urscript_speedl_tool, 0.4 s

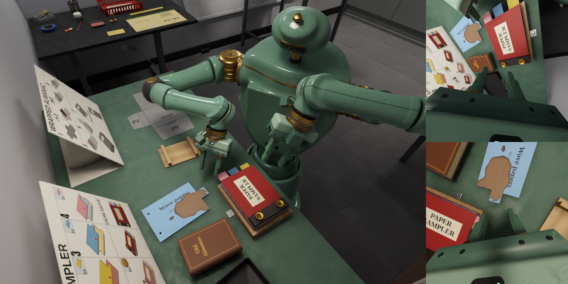R -15 696 517, -18 91 -38, -91 -1 40, 44. L 163 538 431, -36 91 -22, 93 34 -11, 40. Base. Camera 773, 0 74 68, 100 0 0

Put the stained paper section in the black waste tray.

speedl(in_tool([0.042, -0.009, 0.053, -0.28, 0.01, 0.59]), a=5) # right
rq_move(152) # right
speedl(in_tool([0.000, 0.000, 0.000, 0.00, 0.00, 0.00]), a=5) # left
rq_move(163) # left
set_base([0.000, 0.000, 0.000])
